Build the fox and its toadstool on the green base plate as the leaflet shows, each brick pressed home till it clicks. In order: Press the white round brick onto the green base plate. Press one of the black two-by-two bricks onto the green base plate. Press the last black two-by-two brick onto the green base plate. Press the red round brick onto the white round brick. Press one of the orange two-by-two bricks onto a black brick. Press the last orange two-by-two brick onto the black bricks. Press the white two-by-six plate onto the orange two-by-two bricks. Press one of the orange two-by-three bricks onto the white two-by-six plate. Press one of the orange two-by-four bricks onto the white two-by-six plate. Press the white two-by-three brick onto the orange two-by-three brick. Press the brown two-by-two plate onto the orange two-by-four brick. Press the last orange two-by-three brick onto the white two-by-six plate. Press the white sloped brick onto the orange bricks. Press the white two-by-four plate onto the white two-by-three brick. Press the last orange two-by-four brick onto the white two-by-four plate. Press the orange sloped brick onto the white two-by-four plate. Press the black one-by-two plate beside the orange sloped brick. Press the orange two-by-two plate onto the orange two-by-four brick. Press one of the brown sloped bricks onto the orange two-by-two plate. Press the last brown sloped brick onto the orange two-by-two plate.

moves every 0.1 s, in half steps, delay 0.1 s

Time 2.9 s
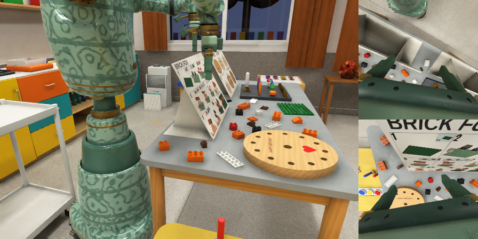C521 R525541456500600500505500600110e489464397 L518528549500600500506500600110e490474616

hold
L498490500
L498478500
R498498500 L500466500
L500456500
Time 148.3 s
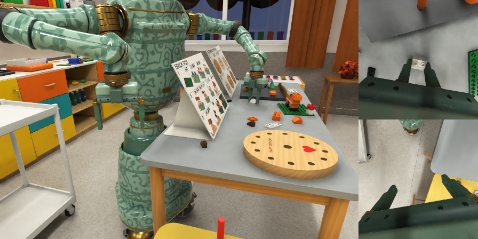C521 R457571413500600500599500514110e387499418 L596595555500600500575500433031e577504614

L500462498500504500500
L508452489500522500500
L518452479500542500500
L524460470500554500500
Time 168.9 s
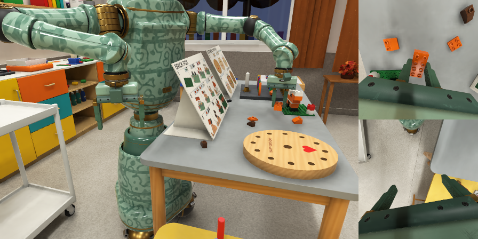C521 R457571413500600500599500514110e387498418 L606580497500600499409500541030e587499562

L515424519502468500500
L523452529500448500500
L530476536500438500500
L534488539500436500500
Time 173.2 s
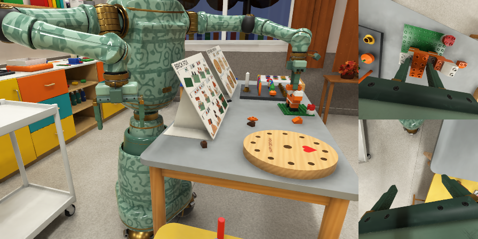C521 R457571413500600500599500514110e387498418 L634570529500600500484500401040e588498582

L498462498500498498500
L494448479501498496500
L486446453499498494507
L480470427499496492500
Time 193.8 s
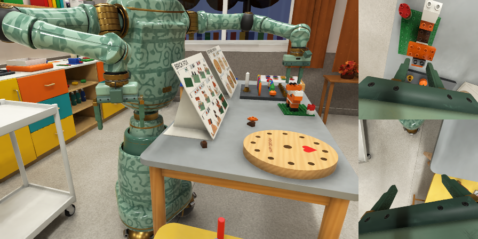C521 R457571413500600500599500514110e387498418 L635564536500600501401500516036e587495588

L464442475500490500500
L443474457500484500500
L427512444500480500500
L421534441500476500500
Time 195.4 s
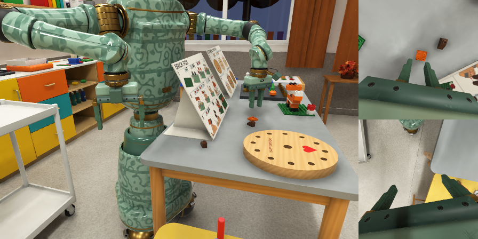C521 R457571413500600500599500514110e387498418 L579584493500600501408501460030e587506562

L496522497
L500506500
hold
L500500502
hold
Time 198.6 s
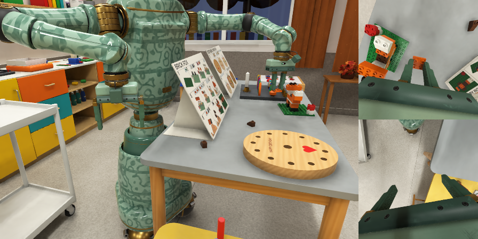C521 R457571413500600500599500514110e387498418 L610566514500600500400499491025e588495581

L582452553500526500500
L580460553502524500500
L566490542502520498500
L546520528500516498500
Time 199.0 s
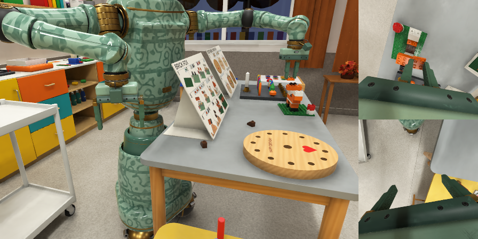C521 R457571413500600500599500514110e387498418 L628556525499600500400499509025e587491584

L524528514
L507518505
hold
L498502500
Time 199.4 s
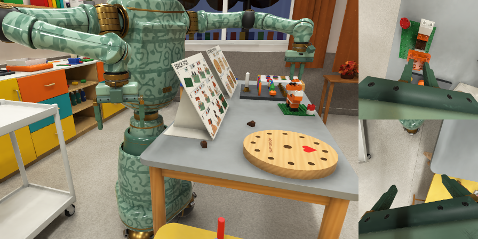C521 R457571413500600500599500514110e387498418 L634561529500600500401500516025e588493583

hold
hold
L498502500
L498506498
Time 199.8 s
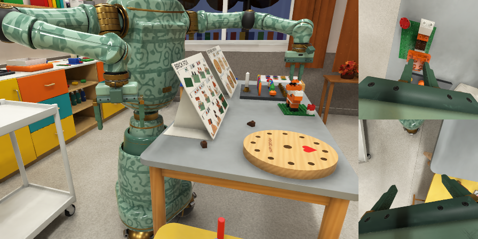C521 R457571413500600500599500514110e387498418 L634561529500600500401500516025e588493583

L498512498
L500512500
L500512502
L500514502
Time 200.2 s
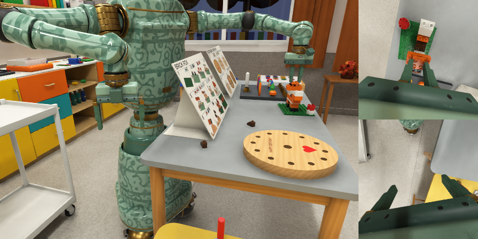C521 R457571413500600500599500514110e387498418 L634563529500600500401500516025e588494583

L500518502
L500522500
L500518500
hold
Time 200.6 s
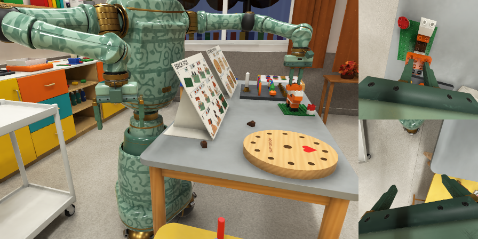C521 R457571413500600500599500514110e387498418 L634565529500600500401500516025e588495582

L500510502
L500504502
L500502500
hold
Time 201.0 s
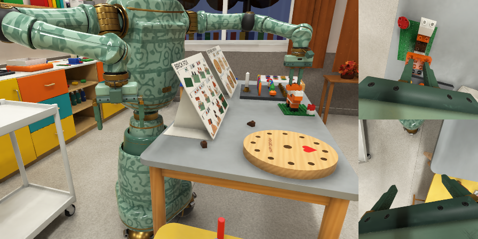C521 R457571413500600500599500514110e387498418 L634565529500600500401500516025e588495582

hold
L500510500
L500516502
L500518502
hold
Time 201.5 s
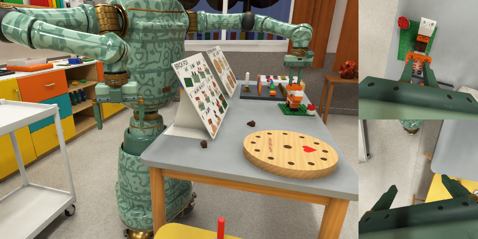C521 R457571413500600500599500514110e387498418 L634565529500600500401500516025e588495582

hold
L500518502502500502500
L500518502501500504500
hold
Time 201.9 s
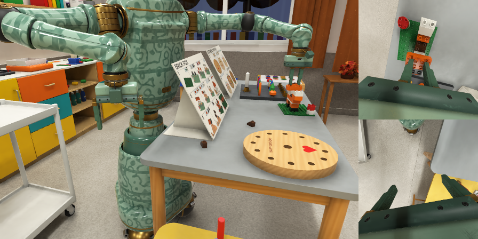C521 R457571413500600500599500514110e387498418 L634566529500600500401500516025e588495582

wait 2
L498510502
L498502502
L498500502
L498500500500500502510
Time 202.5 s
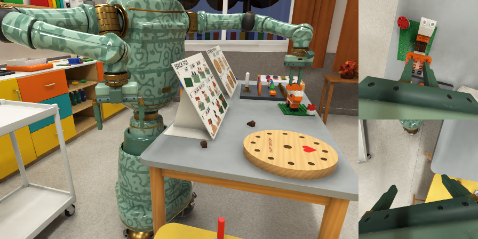C521 R457571413500600500599500514110e387498418 L634566529499600500401499516025e588495582

hold
hold
hold
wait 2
L500482502
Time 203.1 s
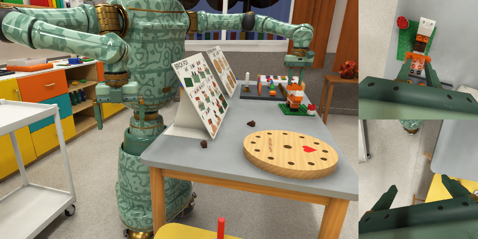C521 R457571413500600500599500514110e387498418 L634566529498600500401499516035e588495582

L496462499500498500513
L482450487500484500500
L464456471500466500500
L450484459500452498500
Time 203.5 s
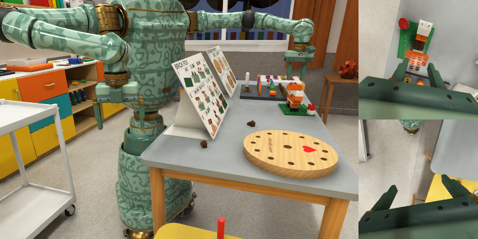C521 R457571413500600500599500514110e387498418 L633559528499600500401499512048e588492583

L444514451500442498500
L440530451500438500500
L438532448500438500500
L438532448500438500500
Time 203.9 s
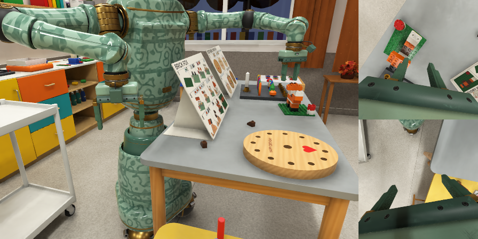C521 R457571413500600500599500514110e387498418 L621560518500600499404500471048e588493581

L438532450500438500500
L440532451500438500500e502520468
L440532449500438500500e500518464
L440534451500438500500
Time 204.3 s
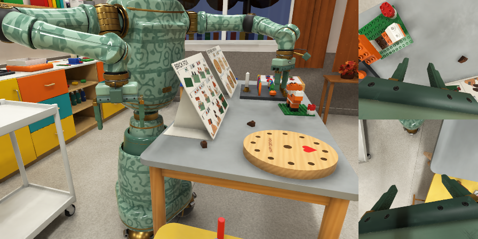C521 R457571413500600500599500514110e387499418 L610566508500600500423500436048e588498575

L440532451498440500500
L438532450500438500500
L438532448500438500500
L440532449500438500500
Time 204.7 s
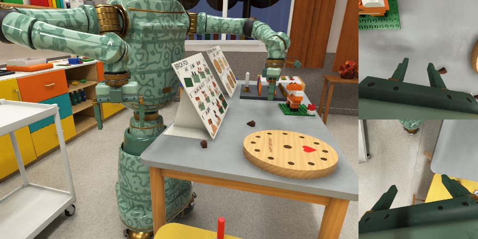C521 R457571413500600500599500514110e387499418 L595574496500600500465500406048e588503566

L440532451500438500500
L440532451500438500500
L442532451498440500500
L449530458498448500500
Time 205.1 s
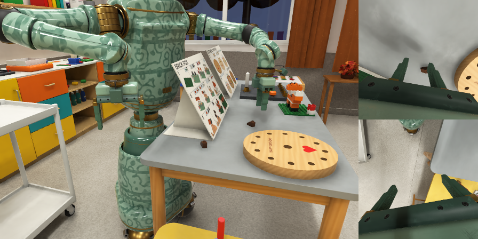C521 R457571413500600500599500514110e387499418 L582581485500600501510501401048e585511555

L459528468500458500500
L475520481500474500500
L489514492500488500500
hold
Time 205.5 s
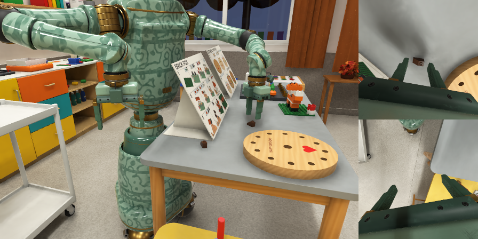C521 R457571413500600500599500514110e387499418 L574587477500600500540501408048e581517547

hold
hold
L498512500498498500500
L498524500498494500500
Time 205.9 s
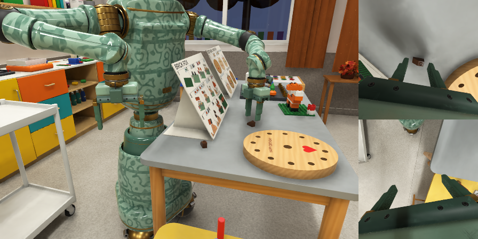C521 R457571413500600500599500514110e387499418 L573588477500600500542501409048e580518547

L498530502
L500528502500498500500
L500520500
L500510500
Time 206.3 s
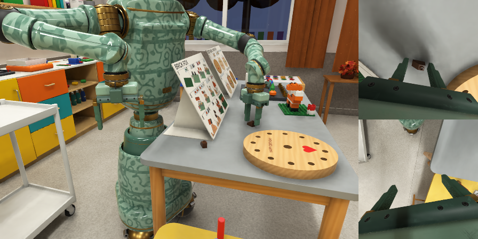C521 R457571413500600500599500514110e387499418 L573594477500600500544500410048e579521547

hold
L500500502
hold
hold
L500500500500500500460
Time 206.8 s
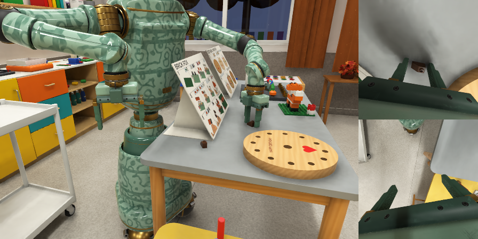C521 R457571413500600500599500514110e387499418 L573596477500600500545500410048e579522547

L500500500500500500460
L500498502500500500467
hold
hold
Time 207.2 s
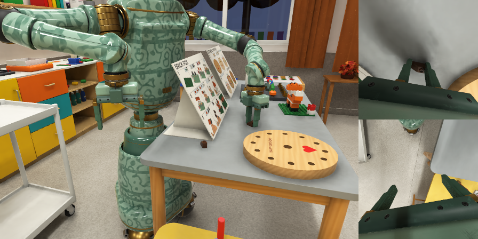C521 R457571413500600500599500514110e387499418 L573596477500600500545500410031e579522547

hold
L500482500
L504462503
L523444518500506500500
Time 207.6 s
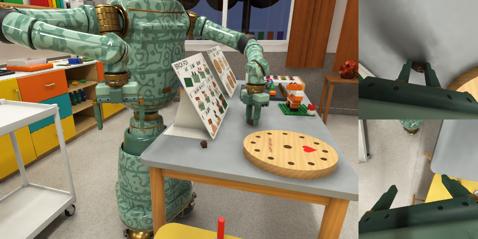C521 R457571413500600500599500514110e387499418 L573594477500600500545500410031e579521547

L545436534500514500500
L563444548500518500500
L574456554502520500500
L577462558502520500500
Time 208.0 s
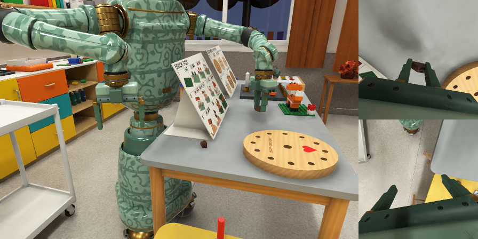C521 R457571413500600500599500514110e387499418 L584581485500600499535499406031e584513555

L577462558502520500500
L577462558500520500500
L577462556500520500500
L577462556500520500500
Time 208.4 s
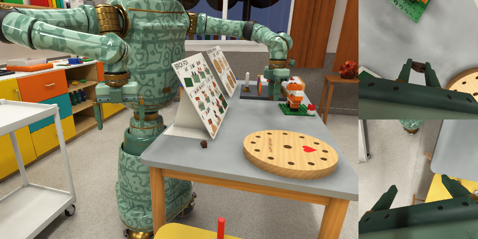C521 R457571413500600500599500514110e387499418 L601573498500600500520500402031e587506566

L577462556500520500500
L577462558500520498500
L577462558502520498500
L577460556502520500500
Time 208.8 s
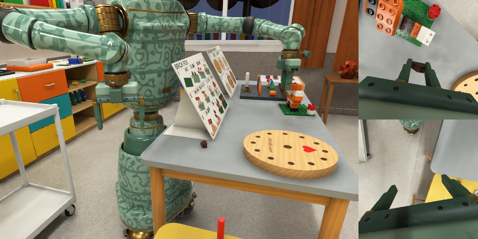C521 R457571413500600500599500514110e387499418 L617565510500600500505499400031e588500575

L577460556500520500500
L577464558500520498500
L575472556500520498500
L559500543500516500500
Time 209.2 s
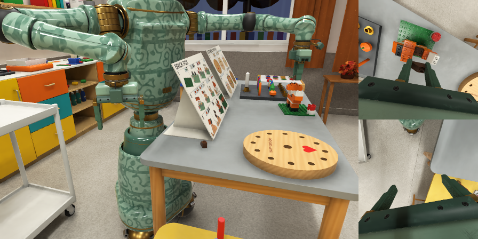C521 R457571413500600500599500514110e387499418 L634557523500600500490500400031e588496578

L539528529500510500500
L520532516
L506518503500502498500
L498508500
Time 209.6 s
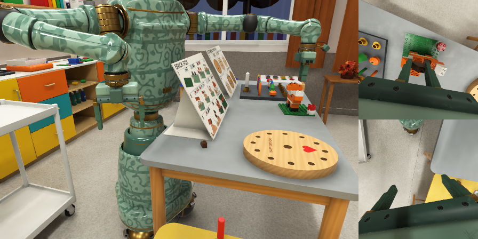C521 R457571413500600500599500514110e387499418 L641561528499600500484500401031e588497576

L498502500
hold
hold
L500502498
L502508498
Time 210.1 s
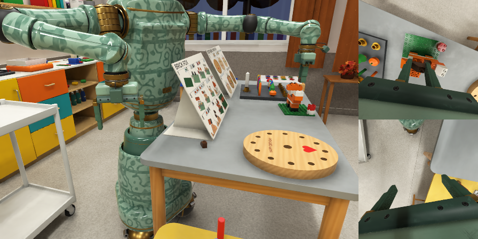C521 R457571413500600500599500514110e387499418 L641562528500600500483500401031e588498576

L502514498
L502516500
L500512500
L500508500
